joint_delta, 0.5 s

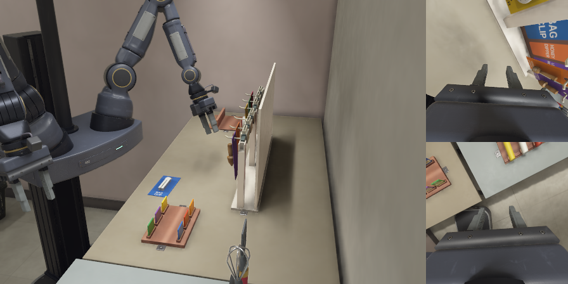R joints 5 8 -24 123 -14 28 -20, 366 -369 222, 25 0 -97, 1 -100 0, 54. L joints 53 17 16 131 -14 1 41, 364 368 156, 44 -4 -89, 85 -30 44, 42. Torso joints 566. Base. Camera 1155 -794 717, -51 76 -40, 83 56 0

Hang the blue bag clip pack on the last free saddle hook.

R500500500500500500499500 L185548293517594574707500
